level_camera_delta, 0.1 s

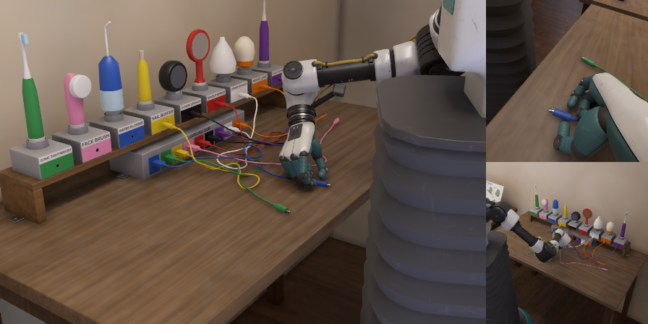R 156 529 1174, 38 90 -23, -52 0 -85, 13, tips 18 27 106, 18 67 108, 7 43 74, -10 40 66, -22 39 59. Base. Camera 533, 0 38 93, 100 1 0

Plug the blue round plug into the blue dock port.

R499507500t500500500m500500499l500500500 B500500500
